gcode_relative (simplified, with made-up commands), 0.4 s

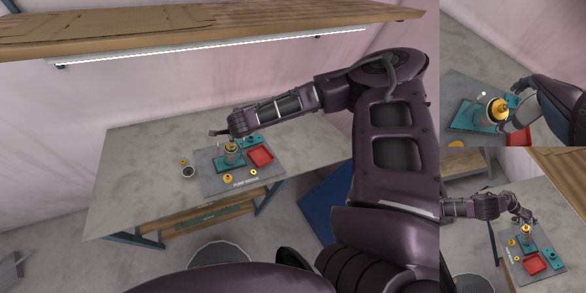R 503 -106 1077, -1 0 -100, 99 -16 -1, 67, tips 12 0 105, 20 79 105, 5 79 105, -8 34 55, -18 33 50. Base. Head -7 52. Camera 126 -12 1522, 62 -7 -78, -12 -99 0

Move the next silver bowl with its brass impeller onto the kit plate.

G91 G1 X0.2 Y-0.3 Z-26.3 A-0.3 B-0.2 C15.3 S66.8
